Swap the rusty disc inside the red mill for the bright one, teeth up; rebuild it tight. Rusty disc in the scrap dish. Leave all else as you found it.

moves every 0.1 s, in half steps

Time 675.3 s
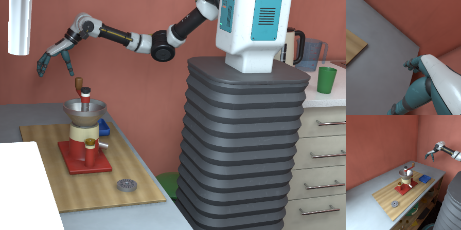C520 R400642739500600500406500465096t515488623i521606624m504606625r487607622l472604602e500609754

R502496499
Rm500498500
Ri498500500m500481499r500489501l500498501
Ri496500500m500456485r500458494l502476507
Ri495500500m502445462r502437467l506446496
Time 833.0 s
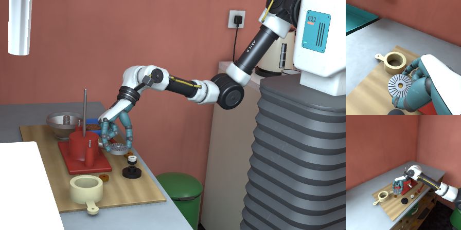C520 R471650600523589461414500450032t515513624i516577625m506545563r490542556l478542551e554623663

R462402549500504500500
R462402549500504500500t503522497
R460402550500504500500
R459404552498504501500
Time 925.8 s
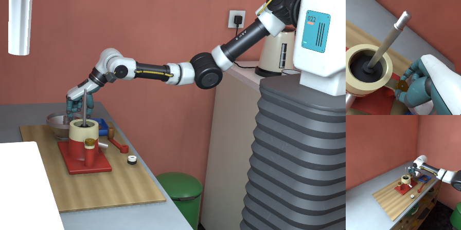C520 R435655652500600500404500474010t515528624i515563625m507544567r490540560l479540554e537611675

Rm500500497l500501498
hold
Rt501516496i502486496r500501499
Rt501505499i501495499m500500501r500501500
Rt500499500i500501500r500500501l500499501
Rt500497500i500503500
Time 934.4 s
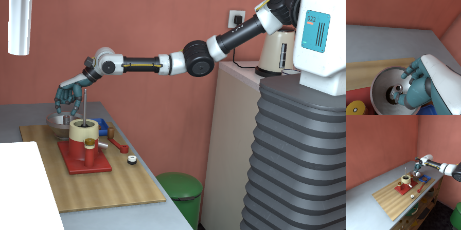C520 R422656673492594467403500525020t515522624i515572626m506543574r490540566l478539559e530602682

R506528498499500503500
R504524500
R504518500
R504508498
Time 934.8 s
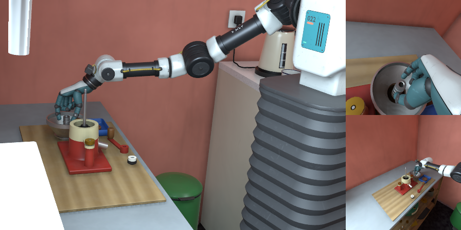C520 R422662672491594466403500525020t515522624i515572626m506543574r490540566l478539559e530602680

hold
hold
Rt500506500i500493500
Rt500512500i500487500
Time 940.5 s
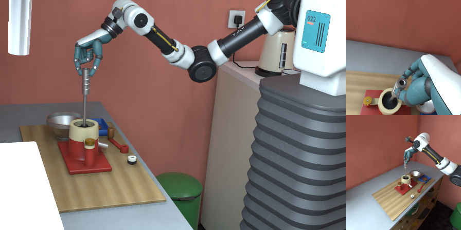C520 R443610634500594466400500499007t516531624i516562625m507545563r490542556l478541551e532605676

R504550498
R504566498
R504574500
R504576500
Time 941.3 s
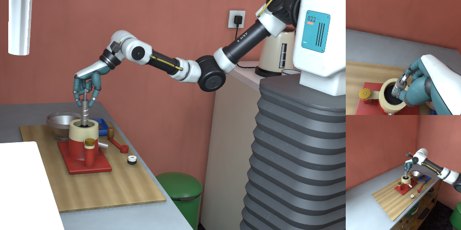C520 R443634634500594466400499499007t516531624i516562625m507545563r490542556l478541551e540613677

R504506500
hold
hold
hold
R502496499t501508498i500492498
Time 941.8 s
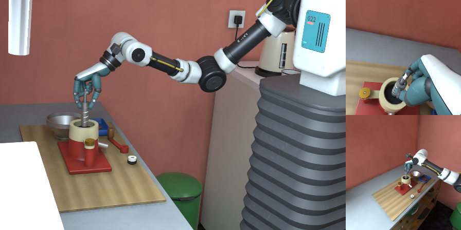C520 R443635634500594466400500499007t516531624i516562625m507545563r490542556l478541551e541614677

Rt501500500i500499500
Rt500498500i500502500
Rt500496500i501504500
Rt499492500i500509500m500500502r500499502l500499502
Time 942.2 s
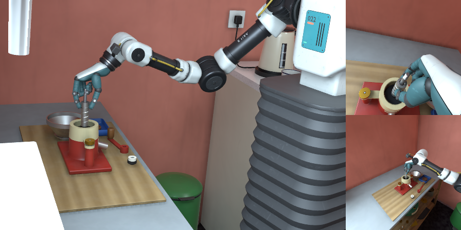C520 R443635634500594466400500499012t516528624i516565626m507545563r490542556l478541551e540613677

Rt499492500m500499506r501497503l501498503
Rt500495500i499505500m500498507r500499506l500499505
Rt500499500m500499507
Rm500500505r500499503l500500502
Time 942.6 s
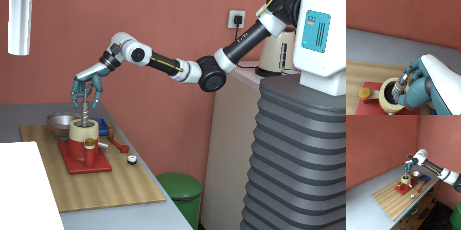C520 R443635634500594466400500499021t515522624i515572626m507543571r490540562l478540556e540613677

Rr500500502l501500502
R504486498t500489500i500511500r500500502
R504472498t500477500i500523500m500500501r500501503
R499460507503500501500t500468499i500532498r500500502l500500502
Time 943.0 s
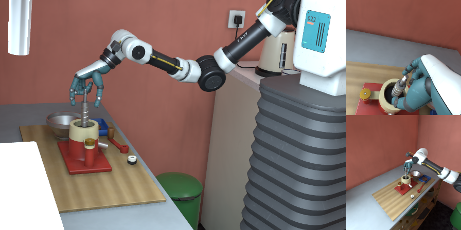C520 R443632634500594466400499499044t515507625i515588626m507543574r490540565l479539558e540613677

R491462519504500500500r500500502
R481480537509500501500t500487498
R471508558515502500500
R462536573520502500500
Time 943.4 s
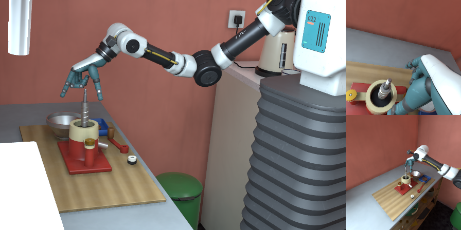C520 R438631643500596473400500500071t515488623i515606624m507543574r490540566l478539559e537610679

R458552579522502501500
R456562580524500501500
R458566579524500501500
R460564574524502501500
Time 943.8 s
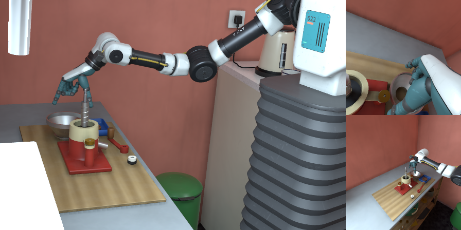C520 R428644659500599488400500500071t515488623i515606624m507543574r490540566l478539559e533606678

R466562567522502501500
R473550553518502501500
R481532537512500502500
R491514519507500501500
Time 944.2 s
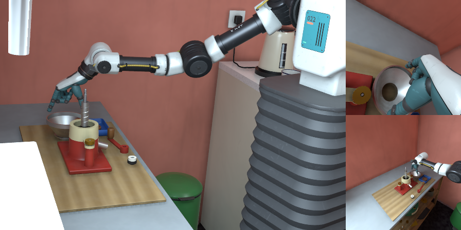C520 R422654670500600499400500500071t515488623i515606624m507543574r490540566l478539559e528601673

R499504507
hold
hold
hold
Rt500497499i501504498m499501505r500500501
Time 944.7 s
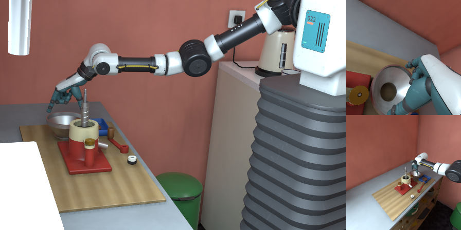C520 R422654670500600500400500501072t515488623i515606624m507543574r490540566l478539559e527600672

Rt500489495i502513494m498512524r499502514l501499507
Rt500482489i504522486m497546540r497525542l499506529
Rt498480486i505519487m498577530r496565545l495539545
Rt500486487i504513488m499575508r498581524l488577525
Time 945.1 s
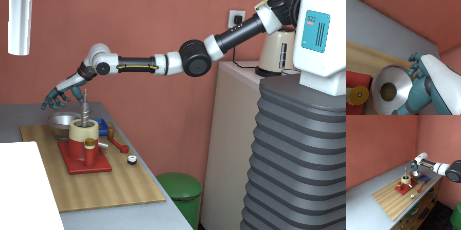C520 R422654670500600500400500501096t514468611i520625612m503601617r487580615l475558601e527600672

Rr500561500l491576498
Rl495546481
Rt500499499r501514493l501517485
R504498500l501506492
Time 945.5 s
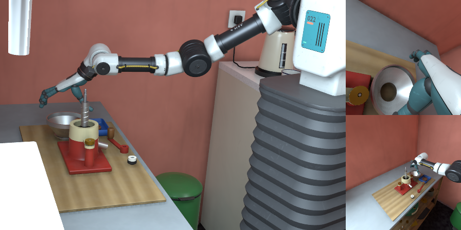C520 R422654670500600500400500501096t515464606i521630607m504630608r488627607l469622587e527600672

R503508501l501504495
R502522499
R499530498500502500500
R502534499
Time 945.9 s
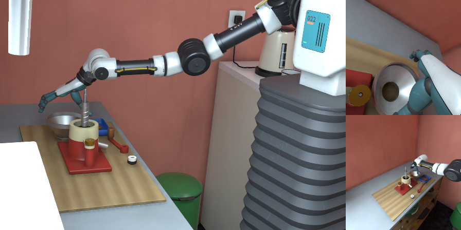C520 R421660670500600500400500501096t515464606i521630607m504630608r488631605l469625583e526598670

R504530498
R504524500
hold
R504500500
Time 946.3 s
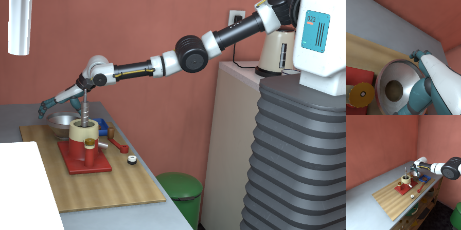C520 R421664670500600500400500501096t515464606i521630607m504630608r488631605l469625583e524595667

hold
Rt500504504i500494505m500494505r500494505l502495506
Rt500512510i500488510m500488510r500488510l503490511
Ri500488510m500488510r500488510l502490511
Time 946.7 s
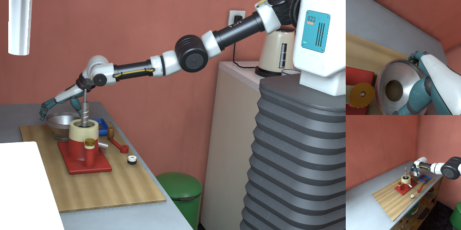C520 R421664670500600500400500501096t515468611i521622614m504623615r488623612l471618591e523595666

Rt500502503i500488509m500488509r500488509l501489510
Rt500496496i500498501m500493504r500492505l500494505
Rt500501500i500497501m500500499r500497502l500498502
Rt500506503i500498500r500501499
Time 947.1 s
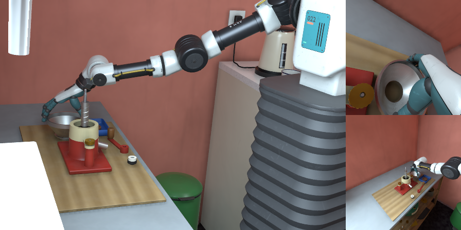C520 R421664670500600500400500501096t515467610i521618617m504618619r488615617l471611597e523595666

Rt500511507i500495502r500498501l500499501
Rt500507505i500496502m500498501r500498501
Rt499503502i499494503r500496501
Rt497501500i499492504m501495502r501494502
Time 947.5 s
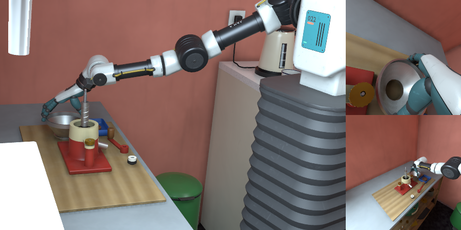C520 R421664670500600500400500501096t516473615i521619616m503619618r487617616l471610599e523595666

Ri499490504
Rt497503501i500490504
hold
R506488499t497504502i499490505m500495502r501494502
R506474499t497504502i499489505m500494502
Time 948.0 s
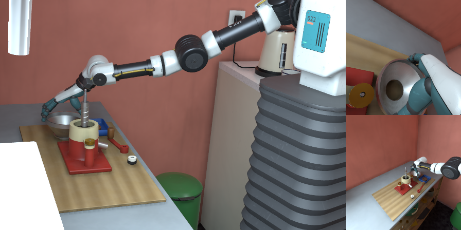C520 R421664670500600500400500501096t516474615i522618617m504619618r487616616l471610599e524595667

R506444499
R506410498t497505502i499489504
R507390497501498502500t502513505i500492504m500494503r500501500l500497502
R508380492r499501500
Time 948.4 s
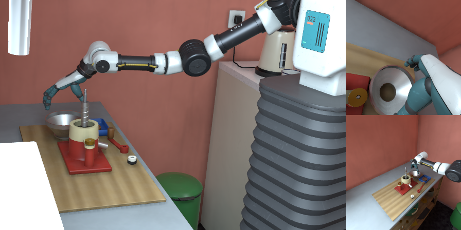C520 R422649670499600500400499501096t513481618i521606622m504612620r488611618l471609599e527600674

R509398490500498500500t502494497i500507498m500502500r499502500
R507442491t500497500i500504499m500499502r500498502
Rt500499501
Ri500499501
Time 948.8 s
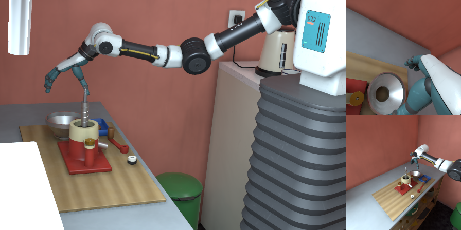C520 R423637668499600500400499500096t515482620i521609622m504610623r488611620l471607601e527599676

hold
R504494500t500501500
R504500500
R504512500e498516501
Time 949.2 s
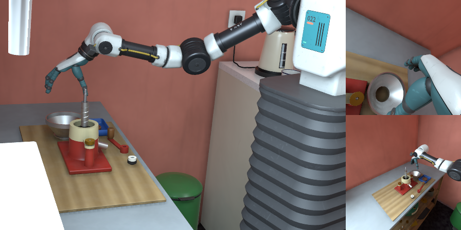C520 R422637669499600500400499500096t515485621i521609623m504609624r488610620l471607601e527599676

R504522498e498526501
R504520498e496526502
hold
hold
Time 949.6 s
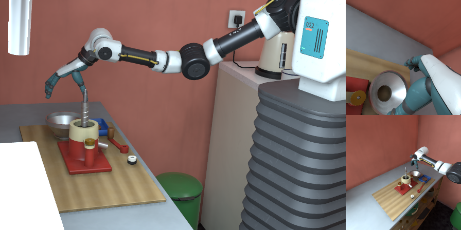C520 R422641668500600500400500500096t515485621i521609623m504609624r488610620l471607601e527604676

hold
hold
hold
Rt500496498i500505497m500506497r500505497l500505496
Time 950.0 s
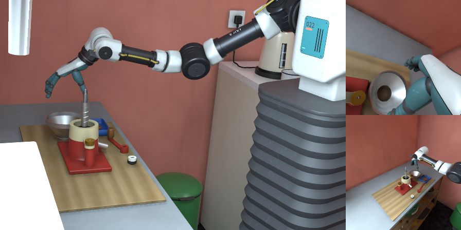C520 R423641669500600500400500500096t515485621i521609623m504609624r488610620l471607600e527603676

Rt500488494i500517488m500516489r500517488l499515486
Rt499481487i500519485m500519485
Rt499484487i500515487m500515488r500510492l499510490
Rt498491491i500507494r500507493l499506493
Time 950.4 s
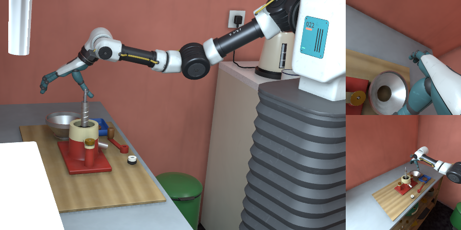C520 R423641668500600500400500500096t515465608i521628608m504629609r488626609l470622587e527603676

Rt500497496i500503498l499504496
hold
R503506501
R501522502r500501500
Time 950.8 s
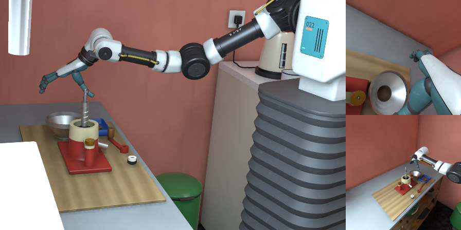C520 R422642669500600500400500500096t515464606i521630607m504630608r488630604l469625583e527603676

R500546504
R496564506
R497570508500502500500
R498562505
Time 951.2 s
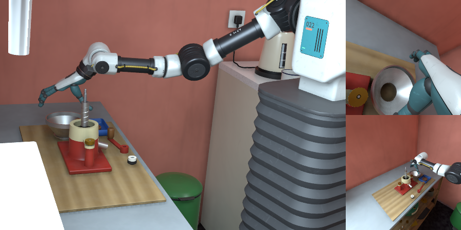C520 R421655670500600500400500501096t515464606i521630607m504630608r488631604l469625583e526603673

R499548503
R501538502
R504530500
R506522499
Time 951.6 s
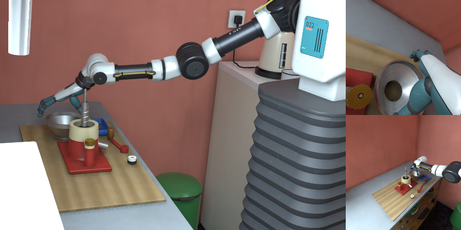C520 R421664670500600500400500501096t515464606i521630607m504630608r488631604l469625583e525602669

R504510500
hold
hold
Rt500503503i500495504m500495504r500495504l501496505
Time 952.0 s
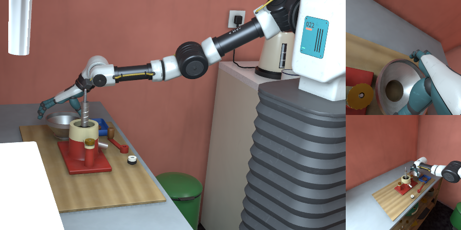C520 R421665670500600500400500501096t515464606i521630607m504630608r488631604l469625583e524601668

Rt501511509i500488510m500488510r500487510l503490511
Rt500512510i500488510m500488510r500488510l502490511
Rt501503504i500488509m500488509r500488509l501489510
Rt500498498i500497502m500500499r500495503l500496503
